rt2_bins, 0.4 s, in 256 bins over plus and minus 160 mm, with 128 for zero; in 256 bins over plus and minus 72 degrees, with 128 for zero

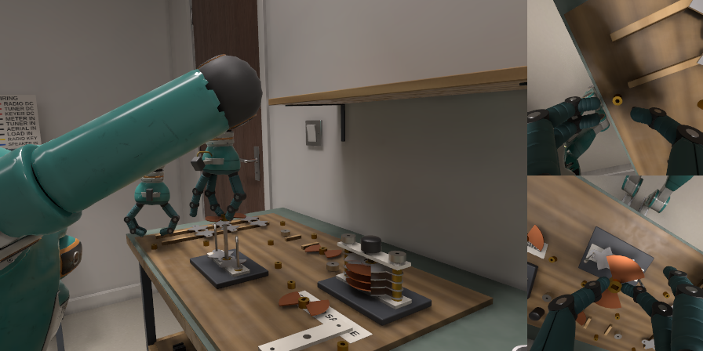R 469 -27 147, 0 1 -100, -51 86 1, 44, tips 0 -16 145, 12 75 147, -12 15 147. L 367 227 49, -7 3 -100, 91 -42 -7, 37, tips 0 28 130, 12 -26 131, -12 -26 131. Base. Camera 162 -779 346, 47 87 -15, 87 -48 -4

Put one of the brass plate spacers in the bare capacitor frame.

0 127 129 124 131 126 132 197 128 128 128 128 128 128 128 128 128 129 127 116 128 127 127 202 128 123 128 128 132 128 128 132 128 128 128 128
